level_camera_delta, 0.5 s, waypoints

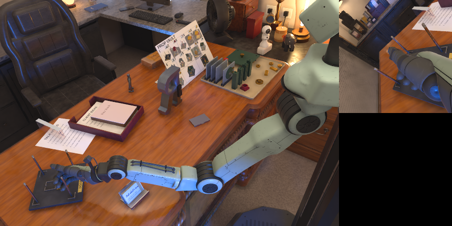R -497 853 590, -77 26 -59, -51 30 80, 0, tips 79 115 95, 30 97 126, 7 101 133, -16 100 128. Base. Camera 983, -5 65 76, 100 8 0

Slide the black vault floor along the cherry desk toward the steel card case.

R567502501500504495500i500500500m500500500r497485494 B500500500
